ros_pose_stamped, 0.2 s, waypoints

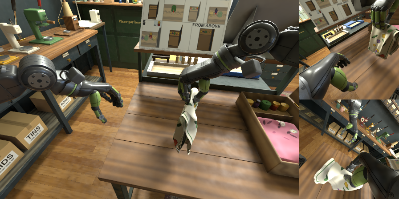R 438 -100 258, 0 1 -100, 31 95 1, 0, tips 15 31 124, 21 46 124, 7 46 125, -13 47 122, -28 49 109. L 437 146 206, -16 -33 -93, -88 47 -1, 66, tips 15 -6 125, 21 -87 125, 4 -87 125, -12 -88 121, -27 -90 109. Base. Head 0 40. Camera 107 26 539, 76 -1 -64, 0 -100 2
right_pose: {position: {x: 0.4377, y: -0.1001, z: 0.2584}, orientation: {x: 0.155, y: 0.988, z: 0.005, w: 0.001}}
right_gripper: {position: 0.0003}
right_thumb: {thumb_x: 0.0154, thumb_y: 0.0306, thumb_z: 0.1235}
right_index: {index_x: 0.0212, index_y: 0.0456, index_z: 0.1240}
right_middle: {middle_x: 0.0075, middle_y: 0.0462, middle_z: 0.1250}
right_ring: {ring_x: -0.0130, ring_y: 0.0469, ring_z: 0.1218}
right_little: {little_x: -0.0277, little_y: 0.0486, little_z: 0.1093}
left_pose: {position: {x: 0.4374, y: 0.1461, z: 0.2063}, orientation: {x: 0.505, y: -0.842, z: 0.103, w: 0.157}}
left_gripper: {position: 0.0658}
left_thumb: {thumb_x: 0.0152, thumb_y: -0.0064, thumb_z: 0.1246}
left_index: {index_x: 0.0207, index_y: -0.0873, index_z: 0.1254}
left_middle: {middle_x: 0.0042, middle_y: -0.0870, middle_z: 0.1255}
left_ring: {ring_x: -0.0124, ring_y: -0.0875, ring_z: 0.1214}
left_little: {little_x: -0.0274, little_y: -0.0900, little_z: 0.1089}
base: {forward: 0.0000, left: 0.0000, turn_left: 0.000}
head: {pan: -0.001, tilt: 0.699}

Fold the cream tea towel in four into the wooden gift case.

right_pose: {position: {x: 0.4423, y: -0.1004, z: 0.2660}, orientation: {x: 0.220, y: 0.976, z: 0.004, w: 0.001}}
right_gripper: {position: 0.0000}
right_thumb: {thumb_x: 0.0183, thumb_y: 0.0575, thumb_z: 0.1133}
right_index: {index_x: 0.0190, index_y: 0.0318, index_z: 0.1165}
right_middle: {middle_x: 0.0052, middle_y: 0.0384, middle_z: 0.1206}
right_ring: {ring_x: -0.0130, ring_y: 0.0468, ring_z: 0.1217}
right_little: {little_x: -0.0276, little_y: 0.0485, little_z: 0.1093}
left_pose: {position: {x: 0.4374, y: 0.1463, z: 0.2063}, orientation: {x: 0.505, y: -0.842, z: 0.103, w: 0.157}}
left_gripper: {position: 0.0661}
left_thumb: {thumb_x: 0.0154, thumb_y: -0.0061, thumb_z: 0.1245}
left_index: {index_x: 0.0206, index_y: -0.0875, index_z: 0.1257}
left_middle: {middle_x: 0.0043, middle_y: -0.0873, middle_z: 0.1258}
left_ring: {ring_x: -0.0123, ring_y: -0.0875, ring_z: 0.1212}
left_little: {little_x: -0.0274, little_y: -0.0892, little_z: 0.1093}
base: {forward: 0.0000, left: 0.0001, turn_left: 0.000}
